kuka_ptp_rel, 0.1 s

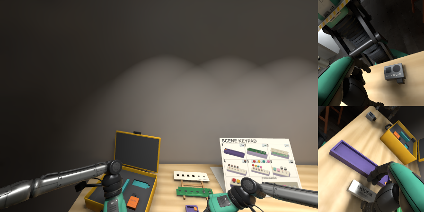R joints 25 91 -58 111 121 -38 -78, 325 -326 843, 0 -1 -100, 33 95 -1, 44, tips 15 17 124, 24 76 125, 7 76 125, -10 41 66, -21 40 59. L joints 85 25 -106 84 118 -88 -119, 369 68 888, 0 1 -100, 99 11 0, 50, tips 15 -2 124, 15 -91 126, 6 -43 74, -10 -40 66, -22 -39 59. Torso joints 320. Base. Camera 117 -24 1424, 93 -25 -28, -25 -97 1

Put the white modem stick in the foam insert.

R: PTP_REL {A1 -0.05, A2 -0.24, A3 -0.04, A4 -0.26, A5 -0.05, A6 -0.04, A7 -0.09}
R: GRIP(44.2)
L: PTP_REL {A1 -0.05, A2 0.45, A3 -1.19, A4 2.29, A5 -2.14, A6 -1.03, A7 -3.43}
L: GRIP(50.6)
SET_torso({t1 1.0})
